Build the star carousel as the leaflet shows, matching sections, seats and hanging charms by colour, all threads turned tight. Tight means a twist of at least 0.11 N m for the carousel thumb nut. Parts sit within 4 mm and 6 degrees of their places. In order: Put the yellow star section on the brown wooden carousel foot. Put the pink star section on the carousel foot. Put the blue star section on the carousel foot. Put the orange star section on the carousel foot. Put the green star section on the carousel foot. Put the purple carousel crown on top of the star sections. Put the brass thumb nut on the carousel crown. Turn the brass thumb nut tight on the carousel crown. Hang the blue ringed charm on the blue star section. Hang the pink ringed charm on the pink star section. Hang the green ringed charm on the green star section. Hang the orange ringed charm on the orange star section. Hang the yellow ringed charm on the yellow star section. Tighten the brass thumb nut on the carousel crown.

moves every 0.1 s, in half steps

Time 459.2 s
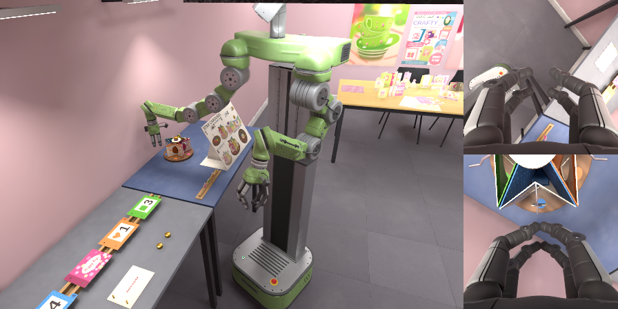C532 R374710634498600508523508403000t518492646i518506647m482507646r482493647e446648598 L511676448478594475408472474024t519520647i518480646m482480646r482520646e577652508

R510402492518506516500m500509500
R526426513512508506500
R537456531506508498500t500499500m500503500
R537498533504504488500
R529526525502502482500m500499500r500501500
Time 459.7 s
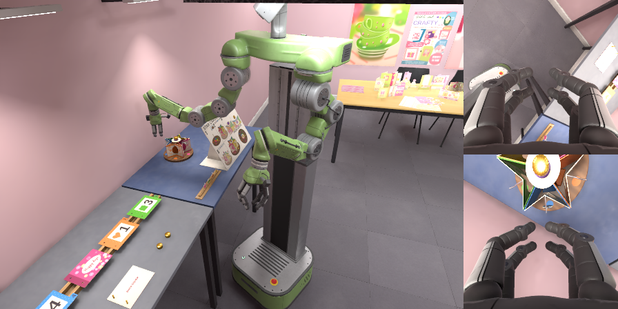C532 R380695637495598518517519403014t518485647i518515647m482515647r482485647e452650596 L512676448478594475408472474024t519520647i518480646m482480646r482520646e577652507

R518526514500500486500
R508510504500500494500i500499500
hold
hold
hold
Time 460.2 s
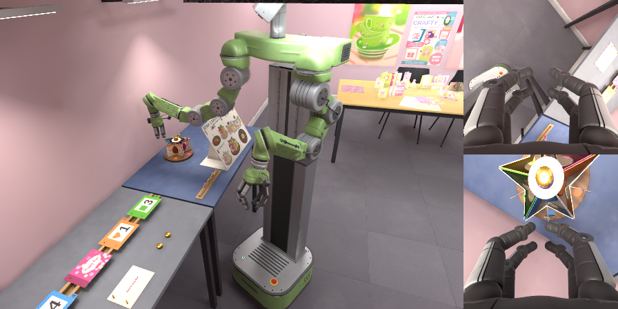C532 R382699639501598518518518403013t518485647i518514647m482514646r482486647e451650597 L511676448478594476408472474024t519520647i518480646m482480646r482520646e577652508

hold
B502503502
B506510509
B513521519
B519532530
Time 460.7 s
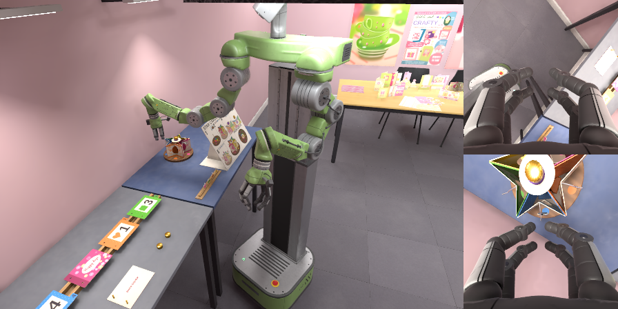C532 R380699632501598518520517404013t518485647i518514647m482514646r482486647e451650589 L515676444479594474408472472024t519520647i518480646m482480646r482520646e579652504

B525542539
B529550546
B532556549
B533558552
B532558552
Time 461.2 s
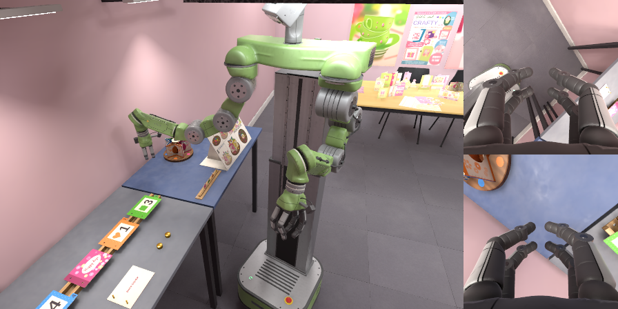C532 R379698572498598519535518408013t518485647i518514647m482514646r482486647e455650544 L542677408483595472414472457024t519520647i518480646m482480646r482520646e595652481

B531555551
B528550546
B525542539
B519534531
R498500506 B514523521
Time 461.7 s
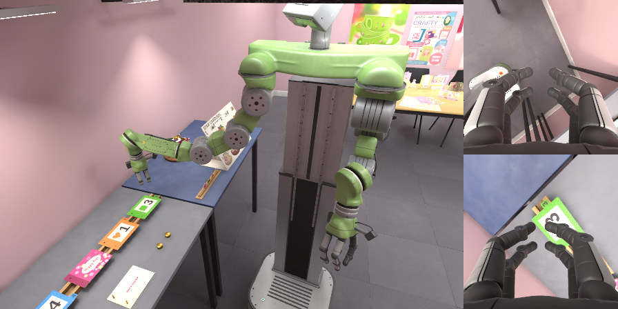C532 R386698519495598518549518415013t518485647i518514647m482514646r482486647e465650503 L573677382487595470422472444024t519520647i518480646m482480646r482520646e614652462

B507511511
hold
hold
hold
hold
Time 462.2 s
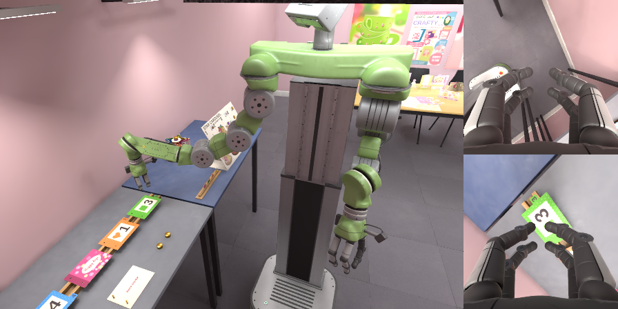C532 R387699514495598517551517416013t518485647i518514647m482514646r482486647e466650498 L575676381488594469423472443024t519520647i518480646m482480646r482520646e616652460

hold
hold
hold
hold
hold
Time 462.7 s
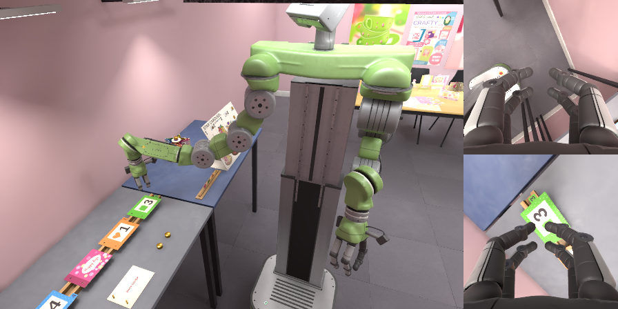C532 R387698512495598518551518416013t518485647i518514647m482514646r482486647e466650498 L576676379488594469423472443024t519520647i518480646m482480646r482520646e616652459

hold
R538508530497486516500
R579516557493470532500
R609526570498460531500
R608524567509458522500
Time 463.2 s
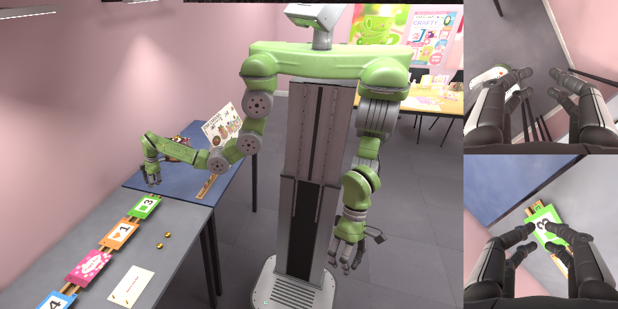C532 R398702522477597513561524425013t518485647i518514647m482514646r482486647e486662501 L576676380488594469423472443024t519520647i518480646m482480646r482520646e616652459

R605534556529462502500
R600542541547470480500
R589544529557480465500
R582542520560486455500
R576538514561494452500
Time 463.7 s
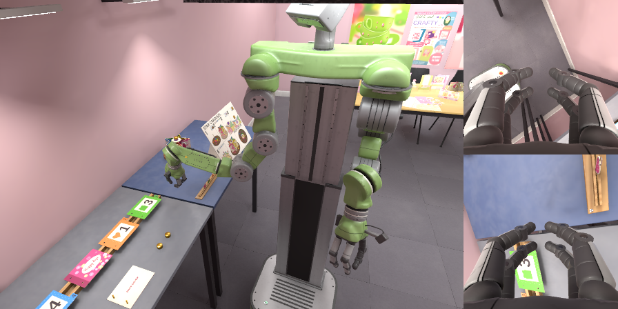C532 R423711533487590543582534454013t518485647i518514647m482514646r482486647e507669497 L576676380488594469423472443024t519520647i518480646m482480646r482520646e616652459

R573534511562498450500
R569534509560502451500
R564534510558502450500
R561532508555504451500
R555530506554506455500
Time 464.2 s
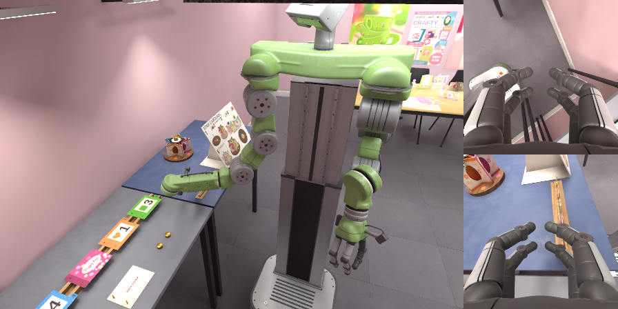C532 R441720537520555581593514467013t518485647i518514647m482514646r482486647e504670493 L576676380488594469423472443024t519520647i518480646m482480646r482520646e616652459

R553530506553508457500
R550530507548508460500
R534518506531504473500
R516506503512502489500
hold
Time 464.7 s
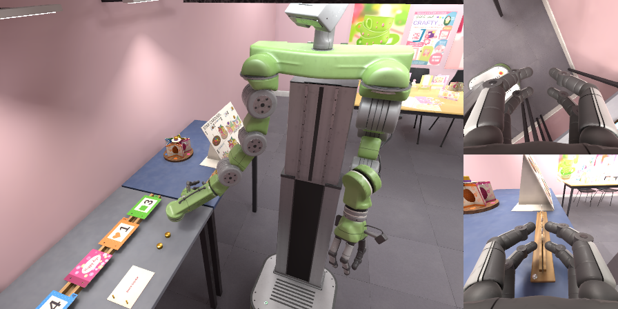C532 R451724538534517592594500465013t518485647i518514647m482514646r482486647e492668490 L576676380488594469423472443024t519520647i518480646m482480646r482520646e616652459

hold
hold
hold
hold
R503500499
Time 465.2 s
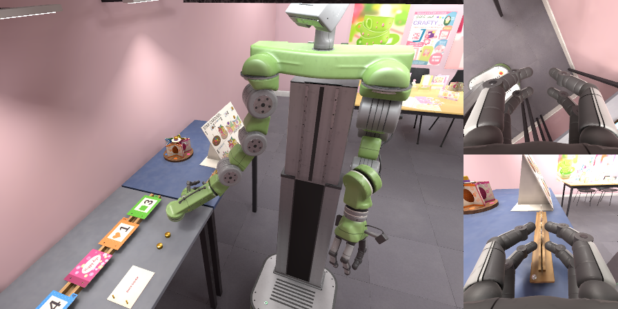C532 R451724538534518592594500465013t518485647i518514647m482514646r482486647e492668490 L576676380488594469423472443024t519520647i518480646m482480646r482520646e616652459

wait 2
R502498501
hold
R503502503
R507508511
R509512516
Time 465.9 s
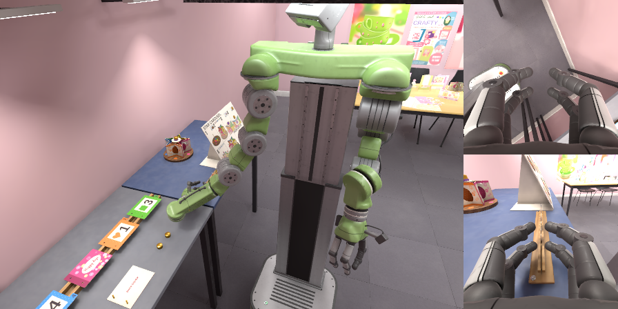C532 R452725539535518592594500465013t518485647i518514647m482514646r482486647e492668490 L576676380488594469423472443024t519520647i518480646m482480646r482520646e616652459

R510512518500502500500
R509510518
R509506518
R508502520
R510500520
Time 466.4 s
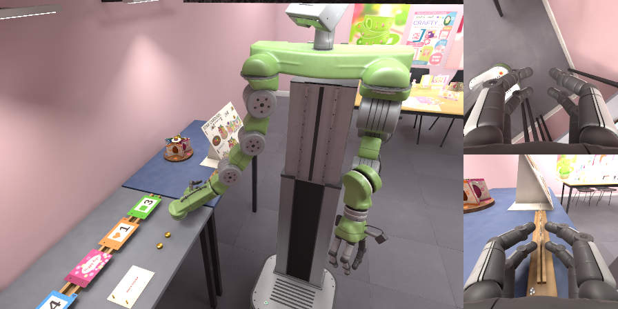C532 R454727544535518592593500464013t518485647i518514647m482514646r482486647e492669492 L576676380488594469423472443024t519520647i518480646m482480646r482520646e616652459

R509500516
hold
hold
hold
Rt500505500i500495500m500495500r500506500
hold
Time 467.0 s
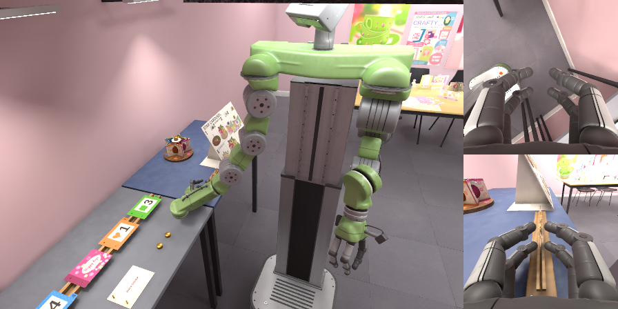C532 R454728545535518592593500464009t518487647i518512647m482513647r482488647e493669492 L576676380488594469423472443024t519520647i518480646m482480646r482520646e616652459

Rt500505500i500495500m500495500r500506500
Rt500505500i500495500m500495500r500506499
Rt500505500i500495500m500495500r500505499
Rt500505500i500495500m500495500r500501500
Rt500502499i500497498m500496498r500505498
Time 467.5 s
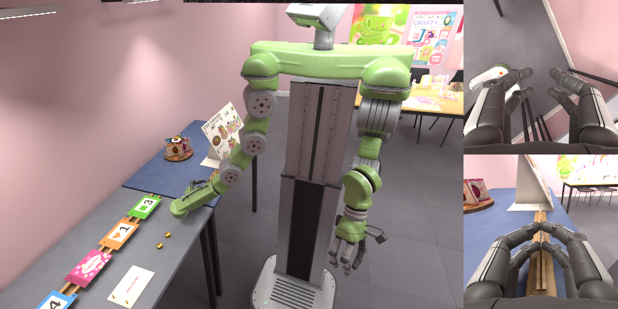C532 R454728545535518592593500464000t518493647i518507647m482507647r482492647e493669492 L576676380488594469423472443024t519520647i518480646m482480646r482520646e616652459

Rt500504497i500493496m500492496r500509496
Rt500501498i500496497m500496497r500507497
hold
hold
Rt500502499
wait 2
Rr500505498
